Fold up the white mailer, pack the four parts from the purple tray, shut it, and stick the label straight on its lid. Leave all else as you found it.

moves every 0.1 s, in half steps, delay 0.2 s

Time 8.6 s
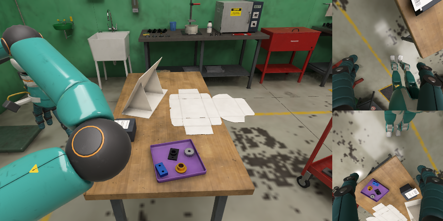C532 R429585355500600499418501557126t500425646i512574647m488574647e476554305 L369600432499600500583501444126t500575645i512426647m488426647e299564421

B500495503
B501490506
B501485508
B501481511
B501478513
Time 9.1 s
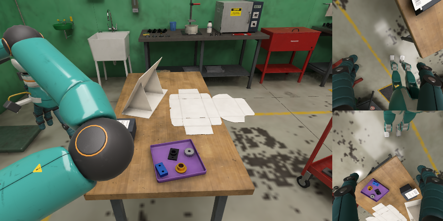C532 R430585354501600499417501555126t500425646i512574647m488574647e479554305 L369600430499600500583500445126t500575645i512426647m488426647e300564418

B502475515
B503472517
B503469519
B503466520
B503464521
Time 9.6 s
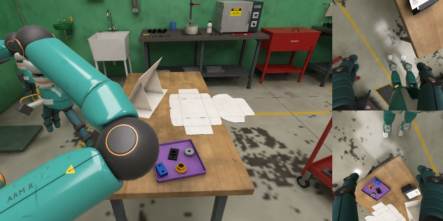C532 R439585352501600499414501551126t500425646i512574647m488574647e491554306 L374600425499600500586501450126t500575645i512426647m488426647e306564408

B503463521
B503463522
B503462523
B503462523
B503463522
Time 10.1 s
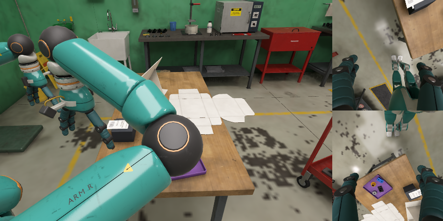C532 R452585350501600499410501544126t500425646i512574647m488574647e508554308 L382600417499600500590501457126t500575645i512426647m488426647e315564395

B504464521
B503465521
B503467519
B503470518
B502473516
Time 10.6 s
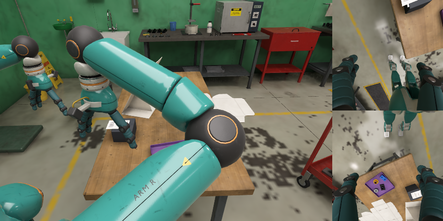C532 R466585349501600499407501536126t500425646i512574647m488574647e524554311 L390600410499600500593501464126t500575645i512426647m488426647e325564382

B502476514
B502480512
B501484510
B500488507
B500492505
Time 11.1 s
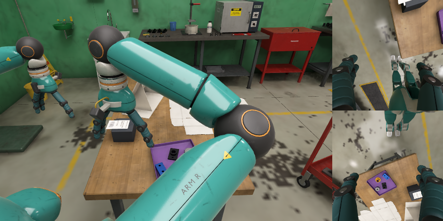C532 R475585348500600500405501531126t500425646i512574647m488574647e534554314 L396600405499600500595501469126t500575645i512426647m488426647e331564375

hold
B500498501
B500498501
B500496502
B500493504
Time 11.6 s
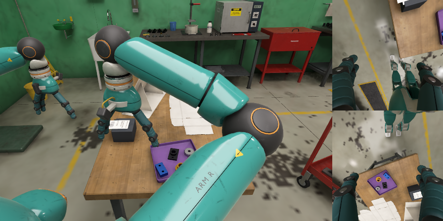C532 R476585348501600499405501530126t500425646i512574647m488574647e536554315 L397600404499600500596501471126t500575645i512426647m488426647e333564374

B500491505
B500489506
B499487507
B499485509
B499484510
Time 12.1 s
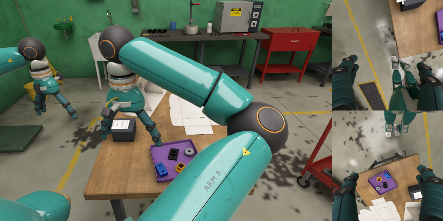C532 R479585348501600499404501528126t500425646i512574647m488574647e540554315 L399600403499600500596501472126t500575645i512426647m488426647e336564370

B500482510
B500480511
B499478513
B499476514
B499475515
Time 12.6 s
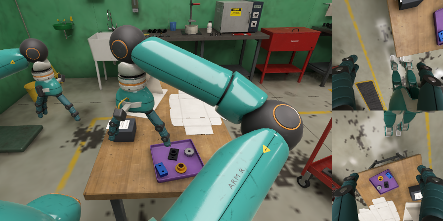C532 R486585347501600499403501524126t500425646i512574647m488574647e548554317 L403600399499600500597501476126t500575645i512426647m488426647e342564364

B499473515
B499471516
B499470517
B499469518
B499468519
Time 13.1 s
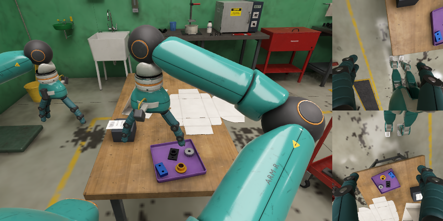C532 R495585347501600500402501519126t500425646i512574647m488574647e559554320 L410600393499600500598501482126t500575645i512426647m488426647e351564354

B499466520
B499465520
B500464521
B500463521
B499462522
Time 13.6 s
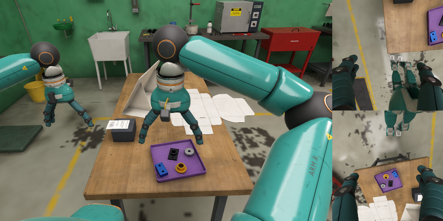C532 R507585346501600500401501511126t500425646i512574647m488574647e573554325 L418600386499600500599501489126t500575645i512426647m488426647e362564344

B499462522
B499461523
B499460523
B499460523
B499460523
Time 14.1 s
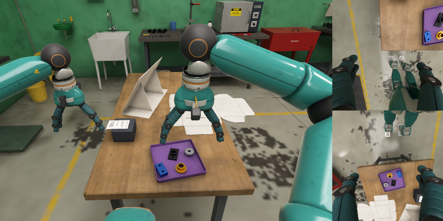C532 R521585348501600500400501503126t500425646i512574647m488574647e589554332 L429600380499600500600501497126t500575645i512426647m488426647e377564332

B499459524
B499459524
B499459524
B499459524
B499459524
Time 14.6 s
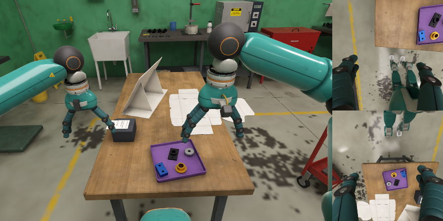C532 R535585350501600500400501494126t500425646i512574647m488574647e604554340 L441600374499600500600501506126t500575645i512426647m488426647e393564322

B499459523
B499460523
B499460523
B499461523
B499462522
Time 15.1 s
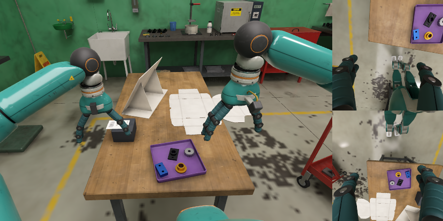C532 R549585354501600500401501485126t500425646i512574647m488574647e619554350 L453600369499600500599501515126t500575645i512426647m488426647e410564313

B499462522
B499462521
B499464521
B499465520
B499466520
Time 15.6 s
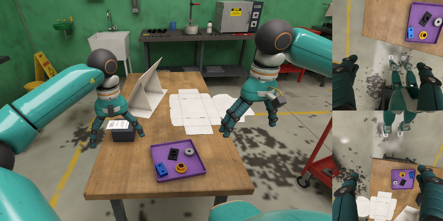C532 R562585358501600500403501477126t500425646i512574647m488574647e631554360 L465600366499600500597501523126t500575645i512426647m488426647e427564306

B499467519
B499469518
B499470517
B499471517
B499473516
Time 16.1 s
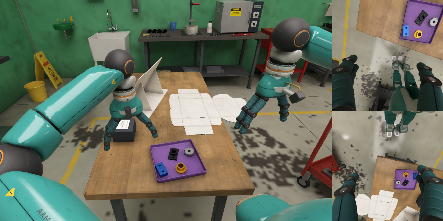C532 R573585363501600500405501470126t500425646i512574647m488574647e642554370 L475600364499600500595501530126t500575645i512426647m488426647e441564302

B499475515
B499476514
B500478513
B500479512
B499481510
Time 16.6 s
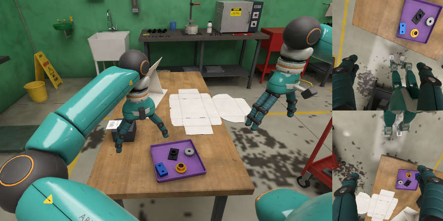C532 R581585367501600500406501465126t500425646i512574647m488574647e649554378 L483600362500600500593501536126t500575645i512426647m488426647e453564299

B499483509
B499485509
B500487508
B500489506
B500491505
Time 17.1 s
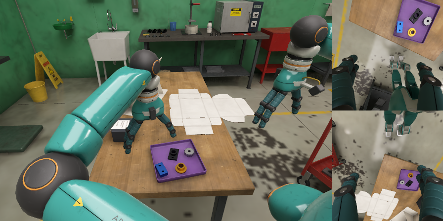C532 R586585370501600500408501461126t500425646i512574647m488574647e654554383 L489600362499600500592501539126t500575645i512426647m488426647e460564297

B499493504
B499495503
hold
hold
B500498502
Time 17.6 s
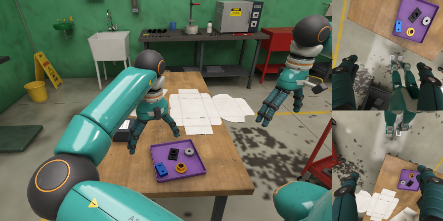C532 R588585372501600500408501460126t500425646i512574647m488574647e655554385 L492600361499600499591501540126t500575645i512426647m488426647e463564297

B500495504
B500491505
B500488507
B500485509
B500482511
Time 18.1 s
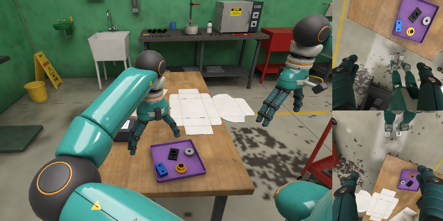C532 R589585372501600500409501459126t500425646i512574647m488574647e657554387 L493600361500600500591501542126t500575645i512426647m488426647e466564296

B499479512
B499477514
B499475516
B500472518
B500469519
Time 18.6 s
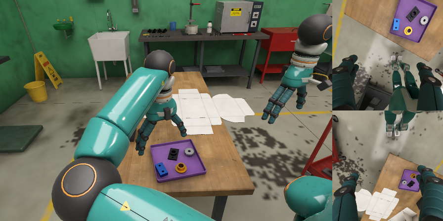C532 R595585377501600500411501455126t500425646i512574647m488574647e662554395 L499600361500600499589501546126t500575645i512426647m488426647e476564294

B500467520
B499466521
B499465522
B499463522
B500462523
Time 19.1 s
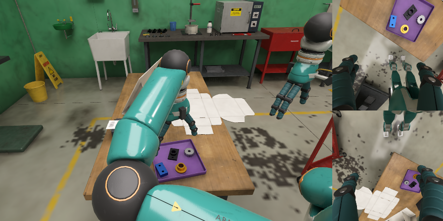C532 R603585384501600500414501448126t500425646i512574647m488574647e669554407 L509600361500600499585501552126t500575645i512426647m488426647e491564293

B500461524
B500461524
B499460524
B499460524
B499461524
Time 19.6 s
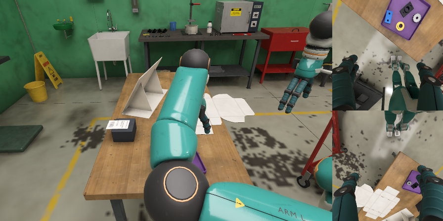C532 R613585393501600500419501441126t500425646i512574647m488574647e676554423 L521600362500600499580501560126t500575645i512426647m488426647e509564293

B500461524
B500462524
B500463523
B499465522
B499466521
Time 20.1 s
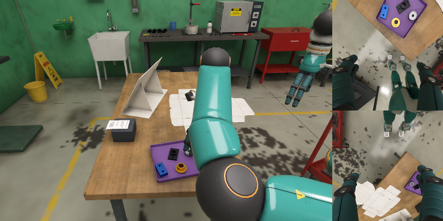C532 R622585403501600500425501434126t500425646i512574647m488574647e682554438 L533600364500600499575501567126t500575645i512426647m488426647e527564294

B499467520
B500469518
B500472517
B500475516
B499477514
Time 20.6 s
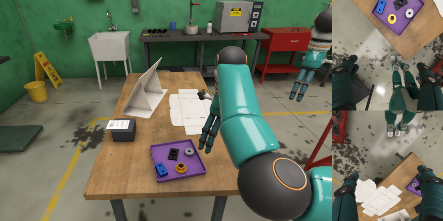C532 R629585413501600500430501428126t500425646i512574647m488574647e686554451 L543600367500600499569501572126t500575645i512426647m488426647e542564296

B499479512
B499482511
B500486509
B500489507
B500492505
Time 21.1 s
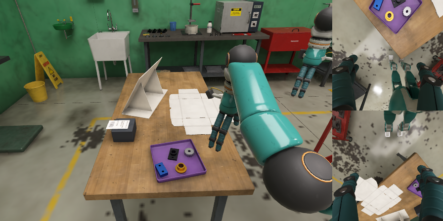C532 R633585419501600500434501425126t500425646i512574647m488574647e688554460 L549600369500600499566501575126t500575645i512426647m488426647e551564298

B500495504
hold
B500498501
B500497501
B501495503
